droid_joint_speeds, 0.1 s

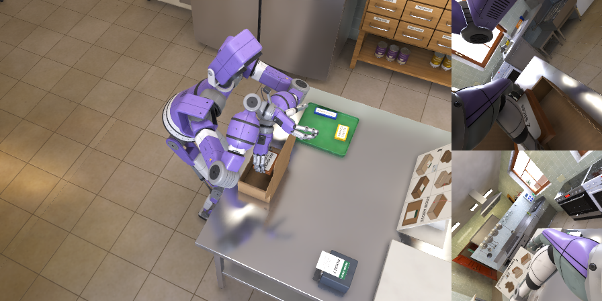R joints 121 50 -45 128 -132 97 -32, 514 -149 481, 77 62 -16, 61 -78 -14, 96, tips 15 -12 123, 21 106 124, 4 106 125, -13 107 122. L joints 100 5 -69 116 61 -80 4, 359 -175 147, 31 -2 -95, 7 100 1, 96, tips 16 14 122, 21 -108 122, 4 -106 125, -12 -105 121. Torso joints 423. Base. Camera 689 -1179 1753, -26 50 -82, 91 42 -3

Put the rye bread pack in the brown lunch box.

[0.00, 0.01, 0.00, 0.00, 0.00, 0.00, 0.00, 0.00, 0.000, 0.000, 0.000, 0.000, 0.000, 0.000, 0.000, 0.000, 0.000, 0.000, 0.000, 0.000, 0.00, -0.01, -0.01, 0.01, -0.02, 0.00, 0.00, 0.06, 0.000, 0.000, 0.000, 0.000, 0.000, 0.000, 0.000, 0.000, 0.000, 0.000, 0.000, 0.000, 0.000, 0.000, 0.000, 0.00]
